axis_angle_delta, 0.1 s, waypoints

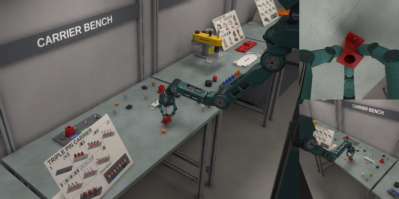R 611 -108 71, 0 0 -100, -90 45 0, 33, tips 0 -23 152, 23 13 152, -21 12 152. Base. Camera 169 1461 1174, 28 -81 -52, -95 -32 -1

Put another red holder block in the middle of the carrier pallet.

position: -2.0 8.8 10.0; rotation: -0.06 0.01 1.00 5.8; gripper: 1.8; thumb: 0.0 1.1 -0.4; index: -1.6 -0.9 -0.7; middle: 1.7 -1.0 -0.8
base: 0.0 0.0 0.0
